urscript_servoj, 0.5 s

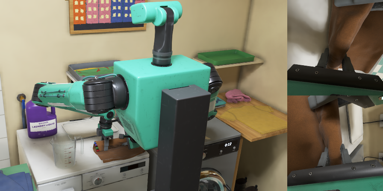R joints 38 33 -93 111 -21 -72 7, 494 -70 31, 81 13 -57, 57 -1 82, 27. L joints 73 18 -113 94 69 -66 -7, 500 40 17, 1 3 -100, -100 3 -1, 33. Torso joints 803. Base. Camera -1005 691 991, 80 -47 -38, -49 -87 5
servoj([0.6586, 0.5819, -1.6313, 1.9451, -0.3588, -1.2647, 0.1306]) # right
rq_move(192) # right
servoj([1.2820, 0.3212, -1.9743, 1.6410, 1.2053, -1.1482, -0.1300]) # left
rq_move(179) # left
set_torso([0.803])
set_base([0.000, 0.000, 0.0000])

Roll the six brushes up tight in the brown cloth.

servoj([0.6580, 0.5844, -1.6307, 1.9543, -0.3576, -1.2708, 0.1277]) # right
rq_move(160) # right
servoj([1.2809, 0.3207, -1.9749, 1.6391, 1.2043, -1.1477, -0.1296]) # left
rq_move(182) # left
